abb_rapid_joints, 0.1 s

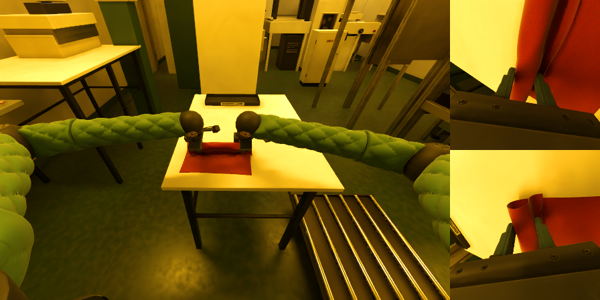R joints 78 27 -86 111 -130 84 -16, 762 58 43, 49 9 -86, -85 -16 -50, 36. L joints 76 57 -84 125 50 -83 -10, 725 252 43, 49 9 -86, -85 -16 -50, 36. Torso joints 505. Base. Camera 145 19 534, 75 15 -64, 19 -98 0
T_ROB_R: MoveAbsJ [78.2,26.9,-86.1,111.2,-129.9,83.8,-15.9], vmax, fine, tool0;
T_ROB_R: g_MoveTo 35.8;
T_ROB_L: MoveAbsJ [76.1,57.1,-84.2,124.6,50.2,-83.5,-10.1], vmax, fine, tool0;
T_ROB_L: g_MoveTo 35.8;
Set_torso [505.4];
Set_base [0.0,0.0,0.0];

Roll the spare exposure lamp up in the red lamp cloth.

T_ROB_R: MoveAbsJ [78.3,28.5,-92.5,116.6,-151.7,79.3,-6.0], vmax, fine, tool0;
T_ROB_R: g_MoveTo 25.8;
T_ROB_L: MoveAbsJ [73.7,58.2,-88.6,129.5,26.1,-81.8,-1.9], vmax, fine, tool0;
T_ROB_L: g_MoveTo 25.8;
